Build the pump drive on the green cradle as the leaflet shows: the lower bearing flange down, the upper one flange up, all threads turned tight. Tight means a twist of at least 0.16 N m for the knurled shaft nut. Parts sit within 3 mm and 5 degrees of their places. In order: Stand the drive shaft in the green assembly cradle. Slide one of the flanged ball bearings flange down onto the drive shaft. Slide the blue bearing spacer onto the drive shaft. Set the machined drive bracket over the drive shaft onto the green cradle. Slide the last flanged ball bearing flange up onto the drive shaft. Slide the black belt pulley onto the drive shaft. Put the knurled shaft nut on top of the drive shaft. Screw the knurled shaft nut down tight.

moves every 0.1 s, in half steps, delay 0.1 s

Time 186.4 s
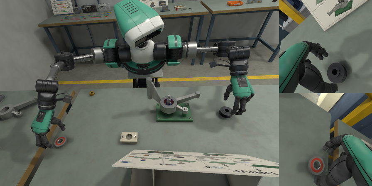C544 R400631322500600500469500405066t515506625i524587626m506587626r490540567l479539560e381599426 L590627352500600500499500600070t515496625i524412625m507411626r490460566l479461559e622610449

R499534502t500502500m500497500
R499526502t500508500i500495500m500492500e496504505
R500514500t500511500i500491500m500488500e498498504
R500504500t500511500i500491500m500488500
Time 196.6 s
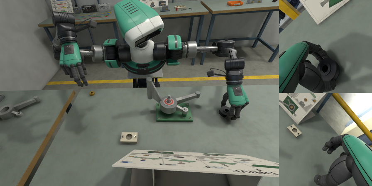C544 R435582362500600500521500402062t515508624i524585626m506586625r490540566l479539559e381585433 L590639352499600500499500600049t515488624i524424625m506424625r490460560l479460555e622611453

L499498502r500499497l500500498
hold
hold
Lr499499499l500499499
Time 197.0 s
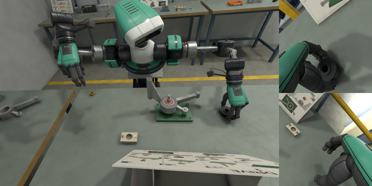C544 R435582362500600500521500402062t515508624i524585626m506586625r490540566l479539559e381585433 L590639352499600499499501600049t515488624i524424625m506424625r490459557l479459552e622611453

hold
L499492502
L496482500t500485498r500499499l500499499
R499498502 L480468502500504500500
L461456505500508500500
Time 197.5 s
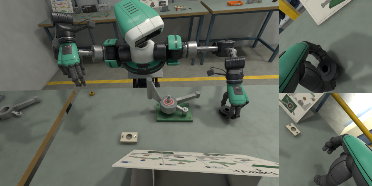C544 R435582362499600500521500402062t515508624i524585626m506586625r490540566l479539559e381585433 L588636352499600500500500600049t515488624i524424625m506424625r490458556l478458551e622611452

L439446507500512500500
L419442507500516500500
L409444509500518500500e489486450
L407446510500520500500e489480450
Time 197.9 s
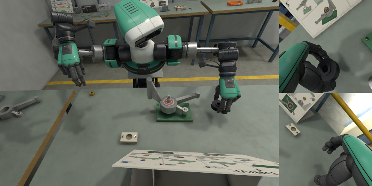C544 R435582362499600500521500402062t515508624i524585626m506586625r490540566l479539559e381585433 L573625353499600500510501600049t515488624i524424625m506424625r490458556l478458551e620609444

L406446512500520500500e482476445
L404448511500520500500e479476443
L403452509500520500500e473474441
L402452511500522500500
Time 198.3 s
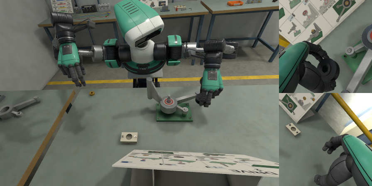C544 R435582362499600500521500402062t515508624i524585626m506586625r490540566l479539559e381585433 L554615355500600499524501597049t515488624i524424625m506424625r490458556l478458551e616604432

L401456512500522500500
L402460511499520502500
L405470510501520503500
L411480510502518501500e463476454
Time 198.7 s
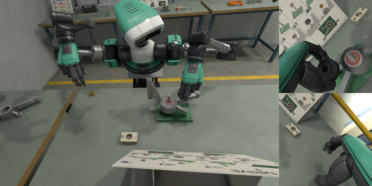C544 R435582362499600500521500402062t515508624i524585626m506586625r490540566l479539559e381585433 L534608358499600500538500592049t515488624i524424625m506424625r490458556l478458551e608599420

L431492508500514500500e472482469
L454498506497510501500e482490481
L477502503499506502500
hold
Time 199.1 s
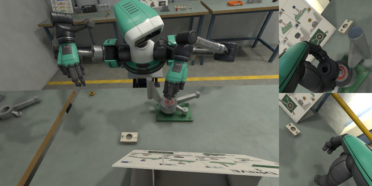C544 R434582362500600500521500402062t515508624i524585626m506586625r490540566l479539559e381585433 L523607359499600500546500589049t515488624i524424625m506424625r490458556l478458551e603597415

hold
hold
L501502503
L499508502
